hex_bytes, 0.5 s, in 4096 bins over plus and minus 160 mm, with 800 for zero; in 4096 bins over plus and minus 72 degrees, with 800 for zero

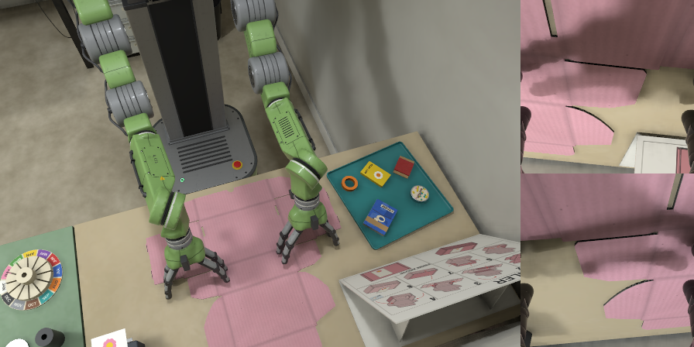R -153 1021 252, 16 91 -39, 96 -6 26, 126, tips 18 -75 146, 18 74 147, -18 74 147, -18 -74 147. L 134 1020 344, 9 90 -42, 93 7 35, 126, tips 18 75 146, 18 -74 147, -18 -74 147, -18 74 147. Base. Camera 1826, 1 88 48, 100 -1 0

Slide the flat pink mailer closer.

8897E07BE8058037FE00080380C8068008008008008008008008008008907F17C47FA8018030008057F38088008008008008008008008008007FB7FF800
